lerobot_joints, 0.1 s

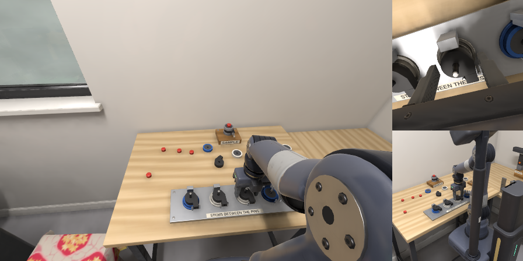R joints 13 5 116 0 60 -14, 326 -63 47, 0 0 -100, 0 -100 0, 60. Torso joints 366. Base. Camera 26 146 584, 78 -7 -62, -9 -100 0
{"j1.pos": 13.3, "j2.pos": 4.5, "j3.pos": 115.8, "j4.pos": 0.1, "j5.pos": 59.8, "j6.pos": -13.5, "grip.pos": 54, "t1.pos": 365.5, "forward.pos": 0.0, "left.pos": 0.0, "turn_left.pos": 0.0}

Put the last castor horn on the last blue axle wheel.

{"j1.pos": 13.0, "j2.pos": 2.5, "j3.pos": 112.7, "j4.pos": 0.1, "j5.pos": 64.9, "j6.pos": -13.2, "grip.pos": 54, "t1.pos": 365.5, "forward.pos": 0.0, "left.pos": 0.0, "turn_left.pos": 0.0}
